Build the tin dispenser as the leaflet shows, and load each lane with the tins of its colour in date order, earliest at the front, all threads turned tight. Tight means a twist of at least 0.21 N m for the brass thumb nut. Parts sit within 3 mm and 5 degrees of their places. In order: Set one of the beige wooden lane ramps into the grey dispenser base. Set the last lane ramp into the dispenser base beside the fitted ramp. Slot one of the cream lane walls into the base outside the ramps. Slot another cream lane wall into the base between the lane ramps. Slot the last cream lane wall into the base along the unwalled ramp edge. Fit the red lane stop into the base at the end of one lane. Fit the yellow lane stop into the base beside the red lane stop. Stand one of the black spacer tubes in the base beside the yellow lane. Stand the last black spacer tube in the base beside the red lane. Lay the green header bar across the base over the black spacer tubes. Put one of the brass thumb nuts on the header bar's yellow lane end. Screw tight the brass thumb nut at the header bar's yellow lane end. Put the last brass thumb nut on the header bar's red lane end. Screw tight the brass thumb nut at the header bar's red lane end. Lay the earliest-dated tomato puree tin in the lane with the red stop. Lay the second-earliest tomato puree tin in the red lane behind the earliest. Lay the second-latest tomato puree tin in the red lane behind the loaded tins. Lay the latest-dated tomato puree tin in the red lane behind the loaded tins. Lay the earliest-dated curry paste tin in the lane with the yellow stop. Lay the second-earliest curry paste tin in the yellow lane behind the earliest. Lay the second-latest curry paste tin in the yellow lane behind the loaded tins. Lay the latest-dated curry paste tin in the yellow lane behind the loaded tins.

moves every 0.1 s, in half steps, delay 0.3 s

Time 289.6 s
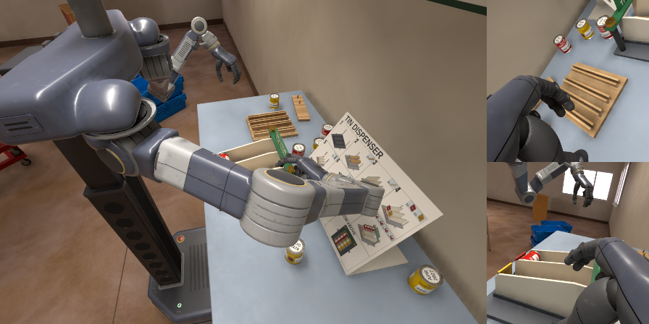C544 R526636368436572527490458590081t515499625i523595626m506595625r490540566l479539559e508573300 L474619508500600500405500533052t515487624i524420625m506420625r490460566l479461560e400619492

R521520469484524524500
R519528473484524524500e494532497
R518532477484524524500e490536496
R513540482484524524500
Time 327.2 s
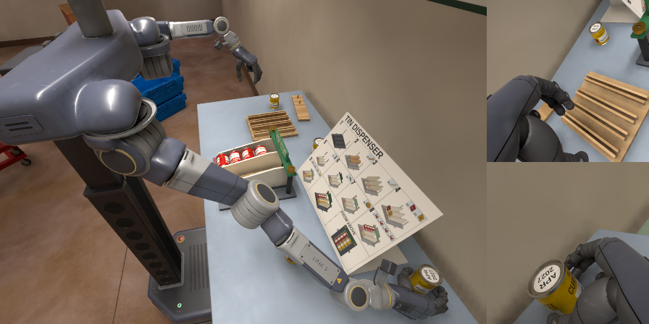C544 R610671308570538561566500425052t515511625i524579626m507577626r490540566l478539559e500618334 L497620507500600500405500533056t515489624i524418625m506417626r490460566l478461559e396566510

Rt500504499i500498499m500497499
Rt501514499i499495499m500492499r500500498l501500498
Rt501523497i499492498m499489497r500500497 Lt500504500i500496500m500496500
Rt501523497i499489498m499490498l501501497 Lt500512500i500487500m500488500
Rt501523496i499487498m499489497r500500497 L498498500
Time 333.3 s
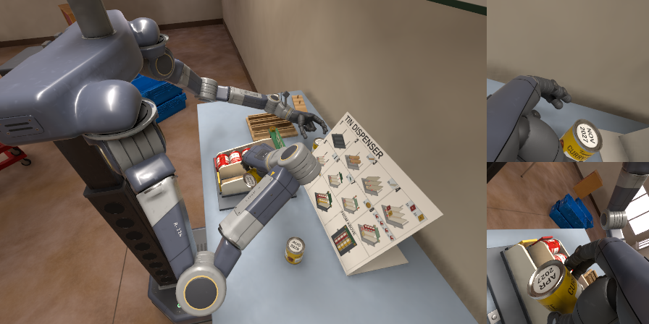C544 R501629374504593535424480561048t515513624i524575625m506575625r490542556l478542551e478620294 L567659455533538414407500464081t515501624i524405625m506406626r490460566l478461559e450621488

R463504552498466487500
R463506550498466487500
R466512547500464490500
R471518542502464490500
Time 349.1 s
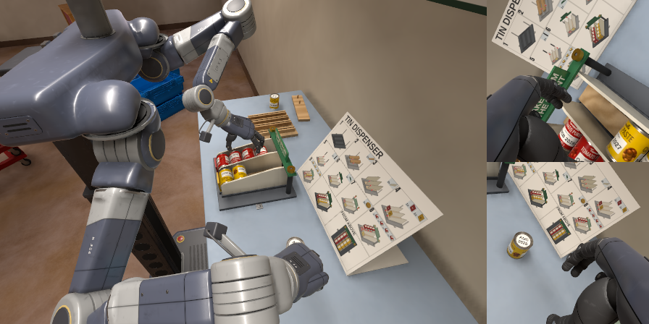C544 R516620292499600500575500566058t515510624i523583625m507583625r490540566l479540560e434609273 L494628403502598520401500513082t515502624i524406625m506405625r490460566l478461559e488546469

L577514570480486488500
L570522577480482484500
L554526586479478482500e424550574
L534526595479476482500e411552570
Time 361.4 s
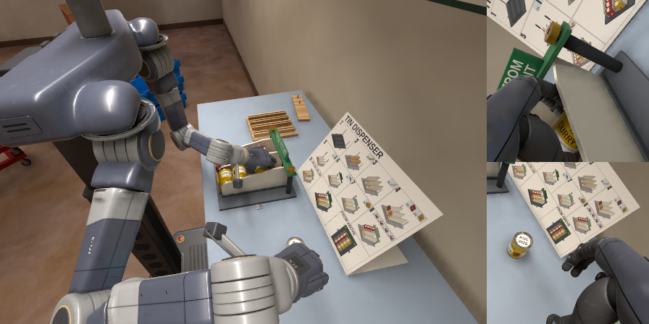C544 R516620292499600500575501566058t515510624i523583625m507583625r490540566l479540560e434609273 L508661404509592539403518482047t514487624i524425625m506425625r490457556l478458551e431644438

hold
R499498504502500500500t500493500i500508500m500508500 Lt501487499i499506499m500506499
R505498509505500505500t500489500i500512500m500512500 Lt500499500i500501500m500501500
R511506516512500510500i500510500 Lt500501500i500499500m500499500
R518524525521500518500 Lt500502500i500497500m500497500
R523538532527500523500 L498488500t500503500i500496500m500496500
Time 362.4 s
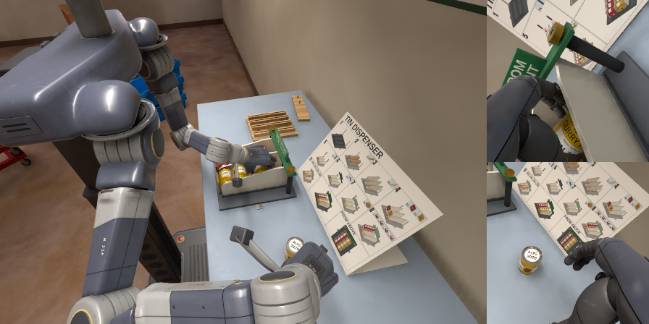C544 R521627299482596520575501566081t515499624i523595626m507595625r490540566l479540560e443610273 L507657404510592539403518482057t515492625i524421626m506420626r490457556l478458551e432644437

R523542532527500521500 L492408535493512505500r500501505
R525542533527500521500 L501424565491514507500r500500504l501502503
R525544533527500523500 L511448589491514507500r500500502
R525546535527500523500 L519468603491514505500r500500502
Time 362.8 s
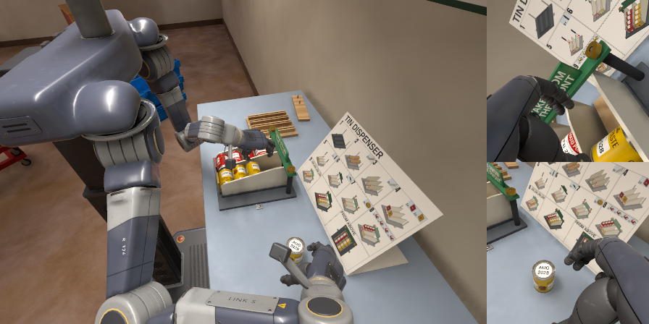C544 R526637307465584540575500566081t515499624i523595626m507595625r490540566l479540560e452613276 L505638407510593535402515486059t515490625i524417626m506416626r490459562l478460556e439643435

R525546535527500523500 L522482607493512505500l500500501
R523544532527500523500 L520488607493512505500l500499501
R523544532527502521500 L518490609493512503500
R518544527521502518500 L510488609493512503500
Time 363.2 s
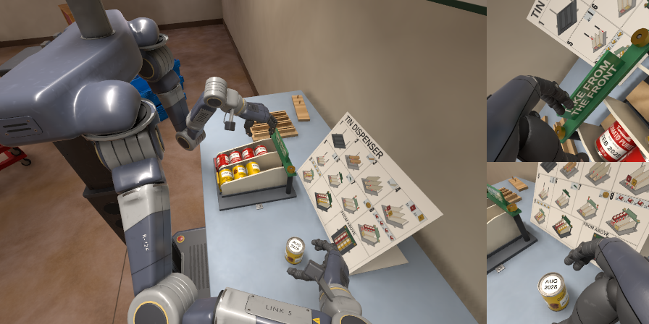C544 R532647315450566556575500566081t515499624i523595626m507595625r490540566l479540560e464615281 L509630428508596528401510496059t515490625i524417626m506416626r490459565l479462558e438643438

R511538518514500513500 L500488609491512505500
R504526511507500505500 L489488610491514505500
R499510506 L480486608491514505500
L472486593493512505500
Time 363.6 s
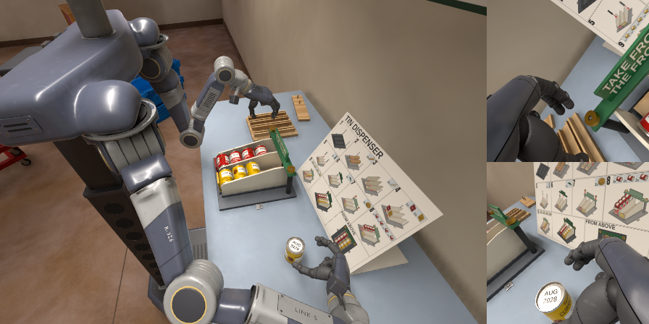C544 R536656321442548566576500566081t515499624i523595626m507595625r490540566l479540560e475616287 L511627452507598521400507504059t515490625i524417626m506416626r490459565l479461559e441643442

R498498500 L473490564495510503500r500500501
L476492545496508501500
L477494539496506501500
L479494541497504504500e499492542
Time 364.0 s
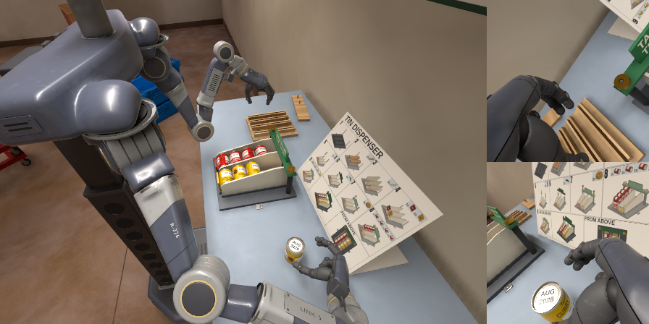C544 R536658322442547567576500565081t515499624i523595626m507595625r490540566l479540560e476616288 L506625472506599514401504513059t515490625i524417626m506416626r490459566l479461559e448640448

L477492541497504504500e474494571
L471492542495506503500e458494580
L465494541496506501500e453492571
L465494541496506501500e455488561
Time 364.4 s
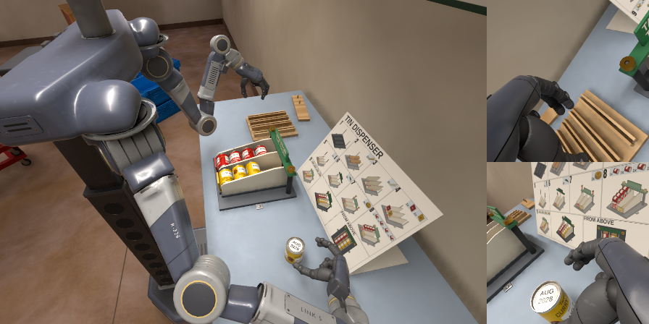C544 R537658321442547567576500565081t515499624i523595626m507595625r490540566l479540560e476616288 L502623480505599512402503518059t515490625i524417626m506416626r490459566l479461559e446639458

L462492544495506503500e453484559
L448488554493508503500e438476568
L432488565491510505500e423470572
L423488570491510505500e418464565
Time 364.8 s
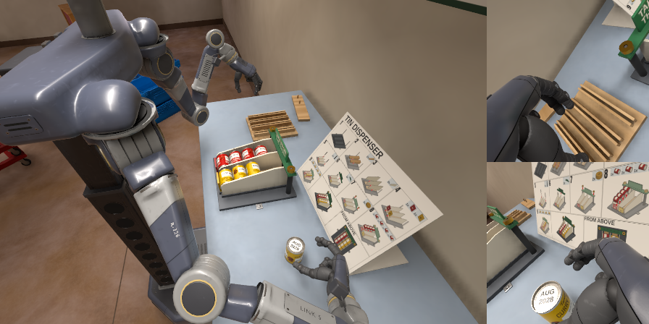C544 R536658322442547567576500565081t515499624i523595626m507595625r490540566l479540560e476616288 L494622489503600508403501523059t515490625i524417626m506416626r490459566l479461559e436636473

L426488566493510503500e420462551
L443492551495508503500e437468534
L462500532495506503500e458478519
L481502515e478490508
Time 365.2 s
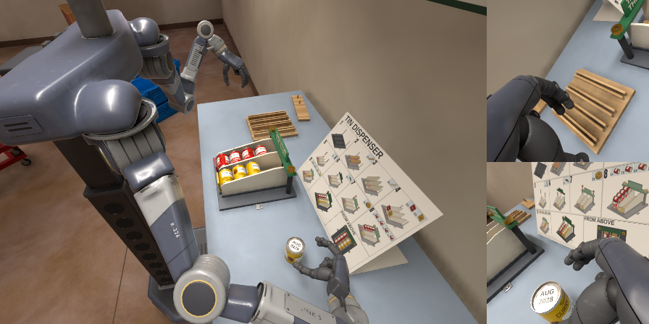C544 R536657322442547567576500565081t515499624i523595626m507595625r490540566l479540560e476616288 L479619503501600502405500531059t515490625i524417626m506416626r490459566l479461559e418629486

hold
hold
hold
hold
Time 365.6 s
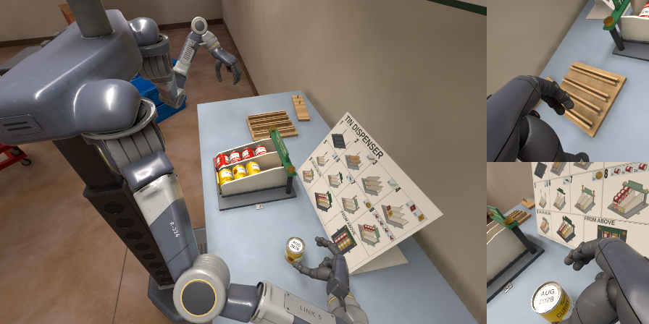C544 R536658322442547567576500565081t515499624i523595626m507595625r490540566l479540560e476616288 L474619508499600500406500533059t515490625i524417626m506416626r490459566l479461559e412626489

hold
hold
R498500498 L498500498
hold
L498500500
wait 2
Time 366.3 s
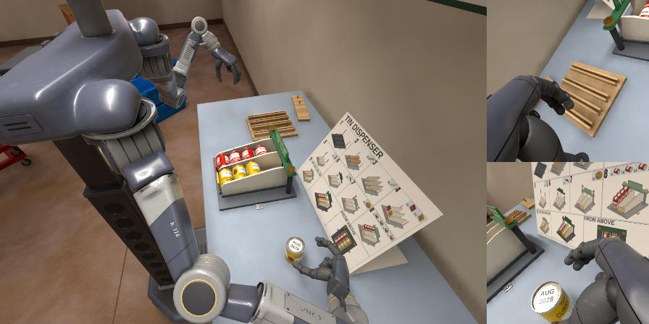C544 R536658322442547567576500565081t515499624i523595626m507595625r490540566l479540560e476616288 L474620507499600500406499533059t515490625i524417626m506416626r490459566l479461559e412626489

R490518509t500506500i500496500m500494500
R485538516
R480546521500500502500t500506500i500496500
R480546523t500505500i500496500m500495500
R480538521t500505500i500496500m500495500
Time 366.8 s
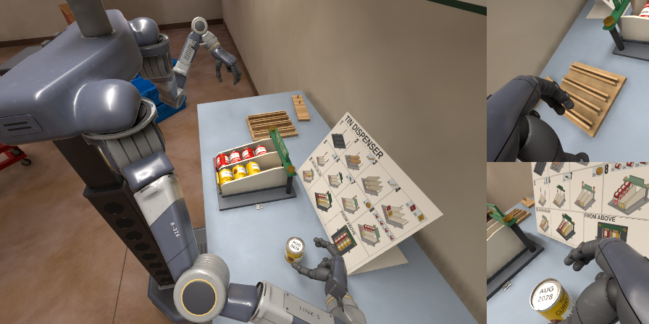C544 R535662323442547567576500566073t515503624i523592626m507591625r490540566l479540560e475618289 L474620507499600500406499533059t515490625i524417626m506416626r490459566l479461559e412626489

R481528519t500505500i500496500m500495500
R488514512t500505500i500496500m500495500
R495502503t500505500i500496500m500495500
Rt500504500i500496500m500495500
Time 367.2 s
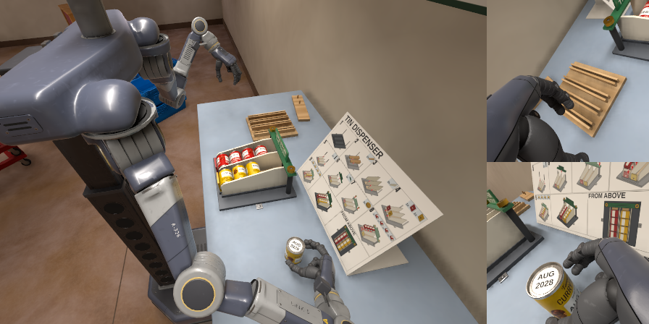C544 R531671328442547567576500566063t515509624i523587626m507585625r490540566l479540560e473622292 L474620507499600500406499533059t515490625i524417626m506416626r490459566l479461559e412626489

Rt500504500i500496500m500495500
Rt500504500i500495500m500495500
Rt500504500i500495500m500495500
Rt500499500i500495500m500501500
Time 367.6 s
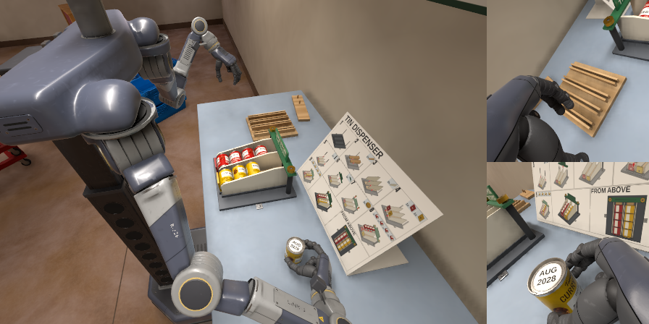C544 R531671328442547567576500566053t515513624i523582626m507579625r490540566l479540560e472622292 L474620507499600500406499533059t515490625i524417626m506416626r490459566l479461559e412626489

Ri500495500
Rt500508499i500497499m500496499r500500499l500500499
Rt501518498i500494499m499491498r500500497l500500497
Rt502525496i499491499m499488498
Rt502522496i499490499r500500497
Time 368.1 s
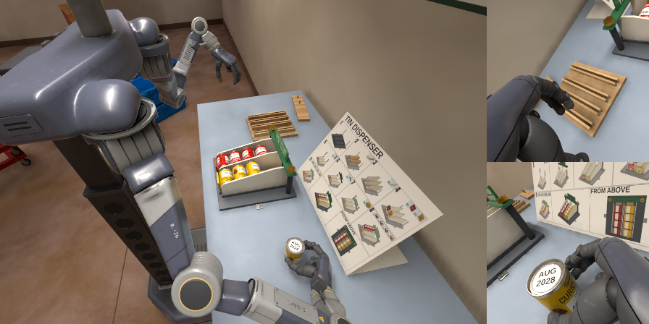C544 R531671328442547567576500566050t515513624i524578626m507578625r490540566l479540559e472622292 L474620507499600500406499533059t515490625i524417626m506416626r490459566l479461559e412626489

R498494500t502523495i499488498m500489497r500500497l501501498
R498476500t501522496l501501498
R498454500502498498500r500500497l501501498
R497444504506490489500r500501497l500500498
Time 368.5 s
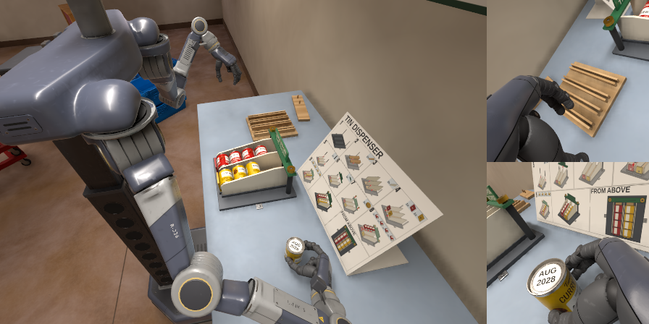C544 R531671328442547567576500566047t515516624i523578626m506577625r490540562l479540556e472622292 L474620507499600500406499533059t515490625i524417626m506416626r490459566l479461559e412626489

R496444510509480481500
R495454519512476478500r500501497l500500498
R491466531514476478500
R490472537514476478500
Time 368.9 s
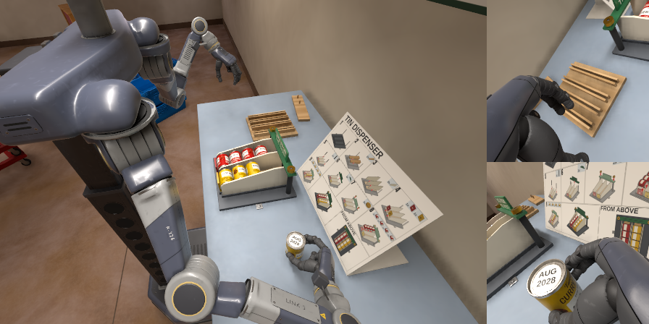C544 R530660329441549564570492571047t514515624i524577625m506577625r490541559l479540554e471621290 L474620507499600500406499533059t515490625i524417626m506416626r490459566l479461559e412626489

R487476540512474478500t503523495r500501499l500501498
R487478542512474478500
R487480542514476478500
R487482542514476476500r500501499
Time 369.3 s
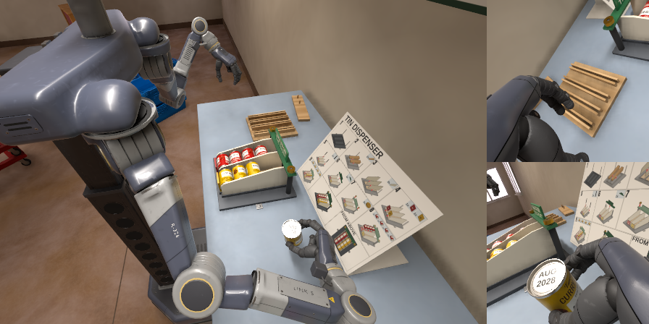C544 R528654337438554557552474581047t514515624i524577625m506577625r490541557l478541552e474621292 L474620507499600500406499533059t515490625i524417626m506416626r490459566l479461559e412626489

R487482540512476476500
R489482541512476478500
R487482540514474478500
R487484540514474478500
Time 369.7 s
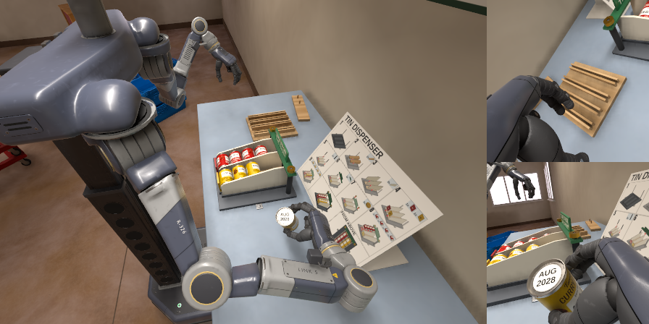C544 R526650346438560551529458586047t515515624i524577625m506576625r490543556l478542551e477621295 L474620507499600500406499533059t515490625i524417626m506416626r490459566l479461559e412626489

R487484540512476478500
R487484538512476476500
R487484538514476476500e523488510
R487484538514476478500e527482507
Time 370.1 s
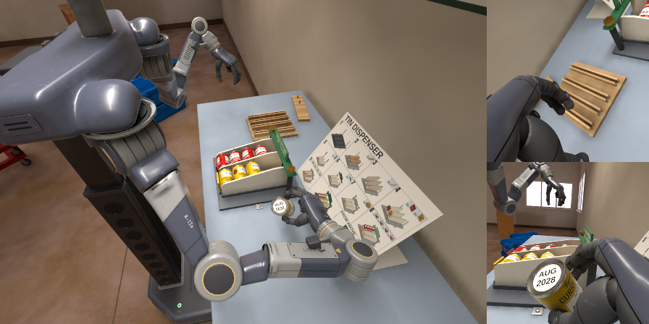C544 R523647355439566544504447584047t515515624i524577625m506576625r490543556l478542551e482621298 L474620508499600500406499533059t515490625i524417626m506416626r490459566l479461559e412626489

R488484536512476478500e528478505
R488484536512476478500e527482509
R488484536512476478500e526486515
R486484536512476478500e529480511
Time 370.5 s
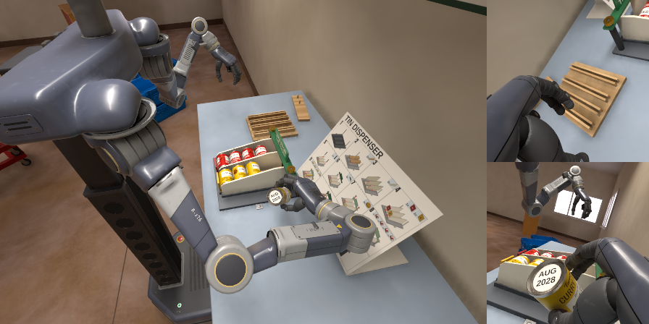C544 R521644364444572540478440577047t515515624i524577625m506576625r490543556l478542551e487617300 L474620508499600500406499533059t515490625i524417626m506416626r490459566l479461559e412626489

R486484536512476476500e529476511
R488486536514476476500
R488486536514476478500
R486484536512476478500
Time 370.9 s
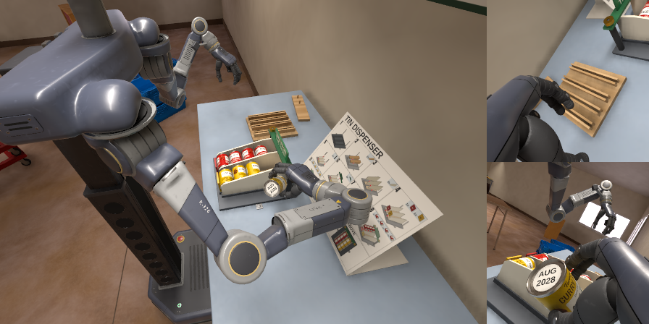C544 R518641372450578537454439565047t515515624i524577625m506576625r490543556l478542551e493613303 L474620508499600500406499533059t515490625i524417626m506416626r490459566l479461559e412626489

R486484536512476478500e530472515
R485484538512476478500e532468516
R485484538512474476500
R485484538514476476500
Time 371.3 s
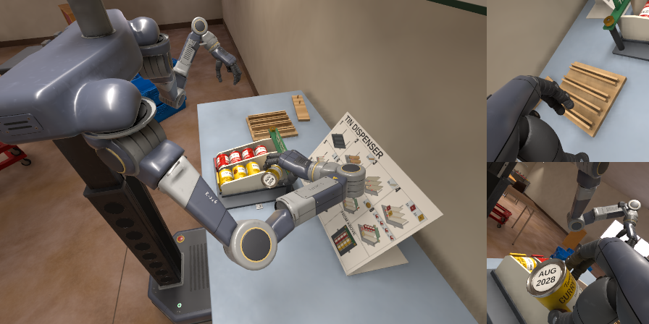C544 R516638381457583536432444548047t515515624i524577625m506576625r490543556l478542551e499609307 L474620508499600500406499533059t515490625i524417626m506416626r490459566l479461559e412626489

R485484538514476478500
R485486538512476478500
R487486538512476476500
R487488538512476478500
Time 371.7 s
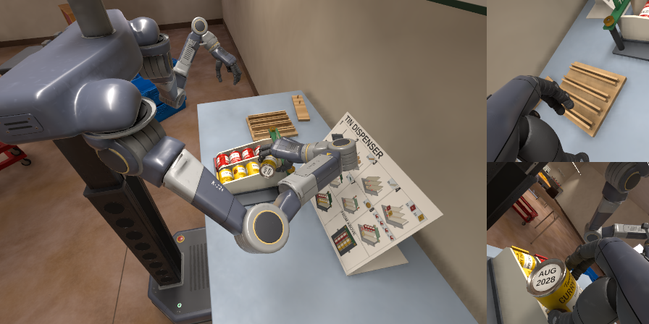C544 R513635390465586537416454528047t516515624i524577625m506576625r490543556l478542551e504605312 L474620508499600500406499533059t515490625i524417626m506416626r490459566l479461559e412626489

R485490538512476478500
R486496536514474476500
R487500530514474476500
R490510521512476478500
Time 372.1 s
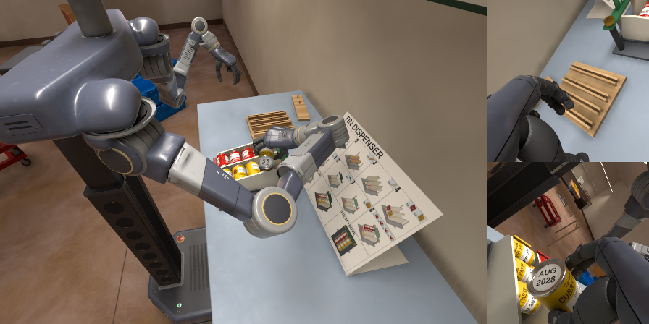C544 R511633399473588539405468507047t516515624i524577625m506576625r490543556l478542551e508602319 L474620508499600500406499533059t515490625i524417626m506416626r490459566l479461559e412626489

R492520513512478480500
R495528505509484485500
R496532499506492491500
R496522497
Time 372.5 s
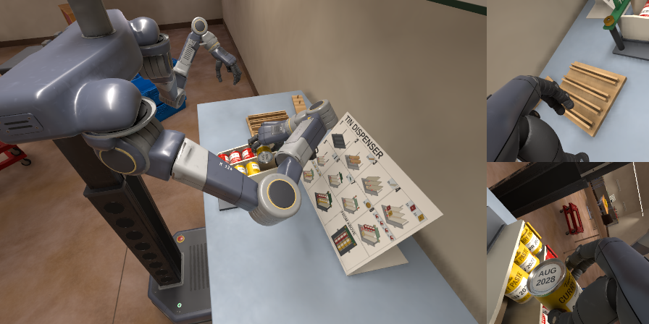C544 R509636405480588543402485486047t516515624i524577625m506576625r490543556l478542551e510600324 L474620508499600500406499533059t515490625i524417626m506416626r490459566l479461559e412626489

R499506496
hold
Rt500523496
hold
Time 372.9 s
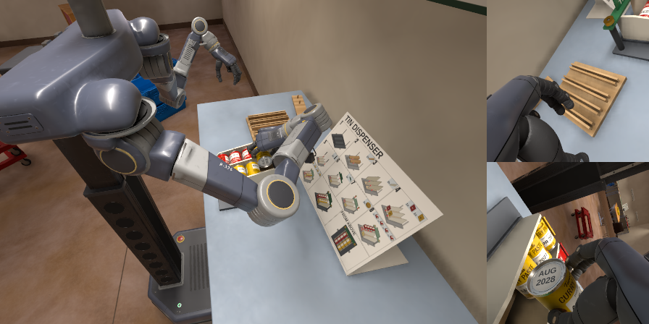C544 R509641405482588545402490482047t516515624i524577625m506576625r490543556l478542551e509602324 L474620508499600500406499533059t515490625i524417626m506416626r490459566l479461559e412626489

hold
hold
R499498496
hold
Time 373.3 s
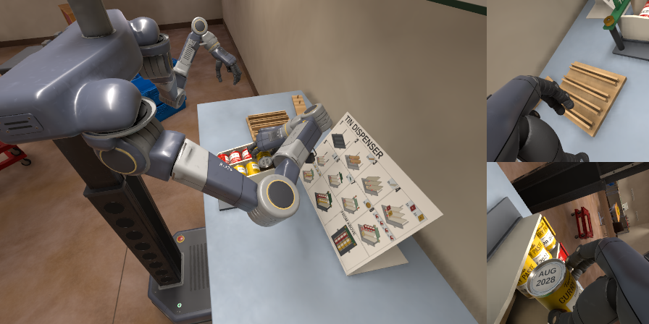C544 R509641405482588545402490482047t515515624i524577625m506576625r490543556l478542551e509602324 L474620508499600500406499533059t515490625i524417626m506416626r490459566l479461559e412626489

hold
R498498498500498500500
hold
R498504498500500498500
R501516496
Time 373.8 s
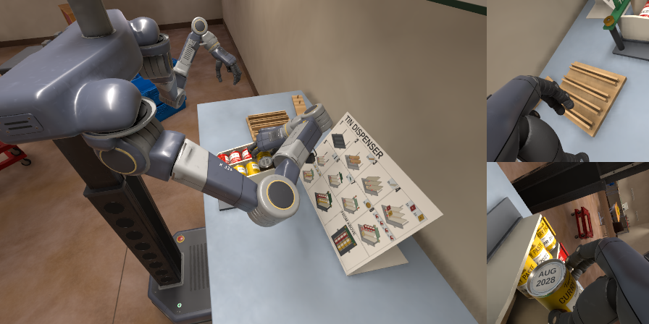C544 R509641405482588545402489482047t515515624i524577625m506576625r490543556l478542551e509602324 L474620508499600500406499533059t515490625i524417626m506416626r490459566l479461559e412626489

R503530496501500496500
R504540499
R504544499
R504542499
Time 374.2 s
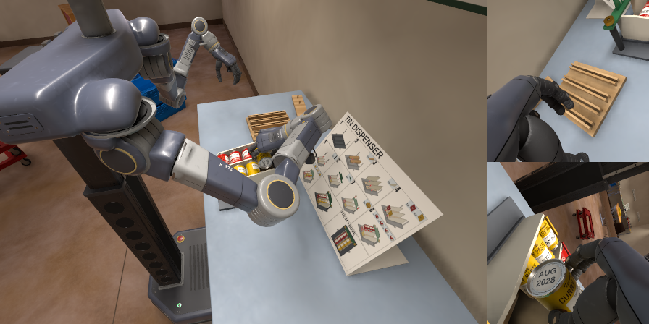C544 R510643405483588545402491481047t515515624i524577625m506576625r490543556l478542551e509603324 L474620508499600500406499533059t515490625i524417626m506416626r490459566l479461559e412626489

R502530498
hold
hold
hold
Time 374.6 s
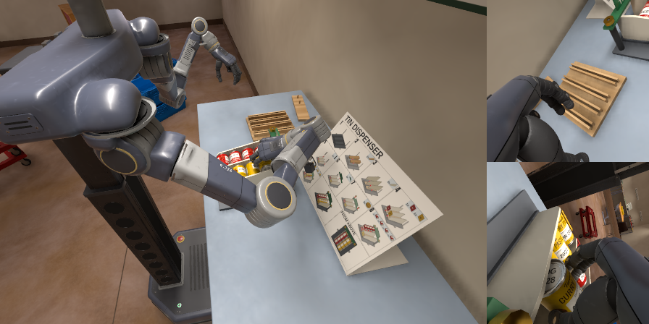C544 R511653405484588545402491481047t515515624i524577625m506576625r490543556l478542551e507605326 L474620508499600500406499533059t515490625i524417626m506416626r490459566l479461559e412626489

R498502498t501512498i499495499m500495499
Rt500501500i501500500m500499500
Rt500498500i500502500m500502500
R498500498t500498500i500503500m500503500
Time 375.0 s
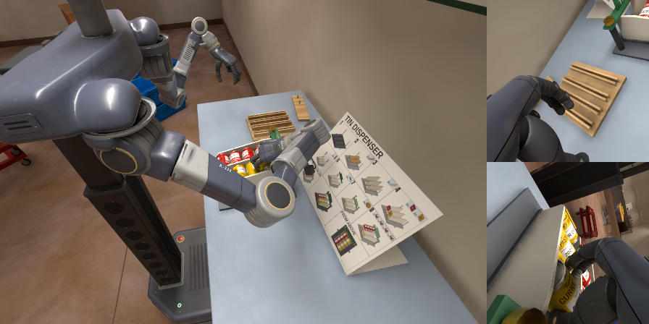C544 R511654405484588545402491481047t515515624i523577625m506576625r490543556l478542551e507605326 L474620508499600500406499533059t515490625i524417626m506416626r490459566l479461559e412626489

Rt500497500i500505500m500504500
Rm500504500
Ri501505501
Ri501505501
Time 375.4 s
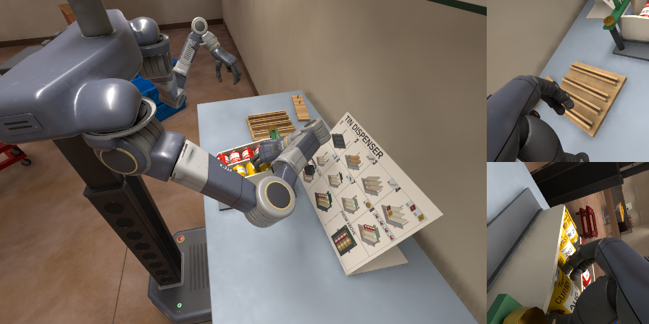C544 R511654405484588545402491481052t515511624i523578625m506578625r490543556l478542551e508605326 L474620508499600500406499533059t515490625i524417626m506416626r490459566l479461559e412626489

hold
Ri501504500
R498490498i501504500
R500472498
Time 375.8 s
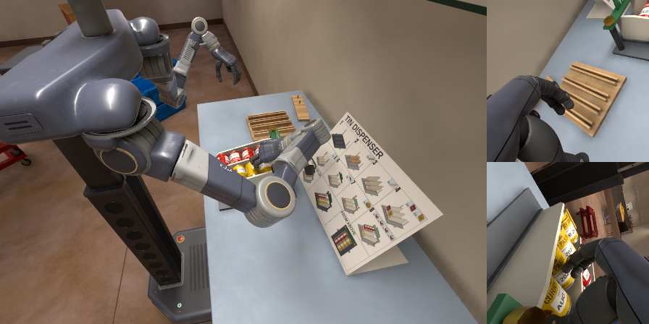C544 R511654405484588545402491481057t515510625i523581625m506582625r490543556l478542551e508605326 L474620508499600500406499533059t515490625i524417626m506416626r490459566l479461559e412626489

R502452498i501500500r500499502l500499501
R502436498t500501500i500498500r500497503l501498505
R502434500r500498506l500499504
R502450500m500501500r500499504l501498504
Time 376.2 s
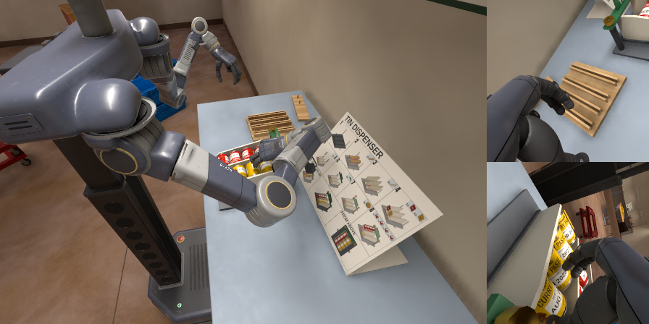C544 R512649405484588545402492481059t515510625i524585625m506582625r490543556l478542551e509603325 L474620508499600500406499533059t515490625i524417626m506416626r490459566l479461559e412626489

R502468500t500501500l500499504
R500486498r500500502l501499504
Rr500500502l500501503
Rr500500502l501500502
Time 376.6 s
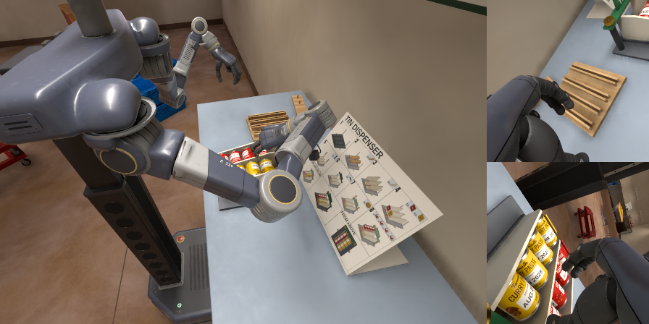C544 R513637406484588545402492481057t515510625i524583625m506582625r490540561l478539555e511598325 L474620508499600500406499533059t515490625i524417626m506416626r490459566l479461559e412626489

Rr500500502l500500501
R492498499500504500500t500508500i500492500m500492500r500500503
R484494501498508502500t500512500i500488500m500488500
R467496504493514503500t500512500i500488500m500488500
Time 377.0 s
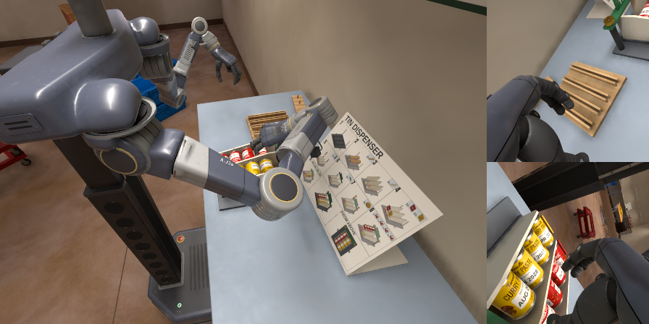C544 R513636406484588545402492481057t515511625i524583625m506582625r490540564l479539559e511598325 L474620508499600500406499533059t515490625i524417626m506416626r490459566l479461559e412626489

R450508510487522502500t500511500i500488500m500489500e486526485
R437518512486528502500t500510500i500488500m500489500e483530483
R435520513486530502500t500510500i500494500m500496500e483526483
R435520513485530504500t500504500i500495500m500495500
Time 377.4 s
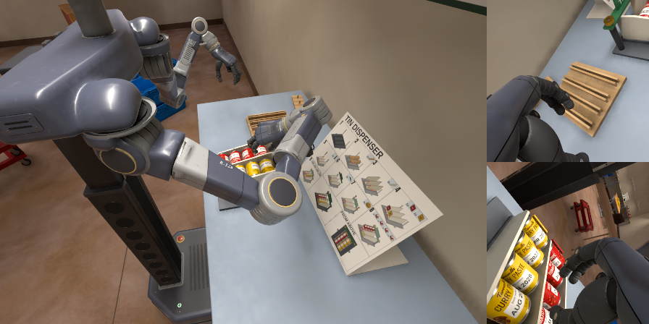C544 R506637407488590541401490493031t515523625i524569626m506569625r490540566l478539559e509601323 L474620508499600500406499533059t515490625i524417626m506416626r490459566l479461559e412626489

R435522513485530504500t500504500m500497500
R437522514485530504500t500504498i500496499m500496499r500500499
R437520514485530504500t500502500i500499500m500498500r499500500
R437520514485530504500
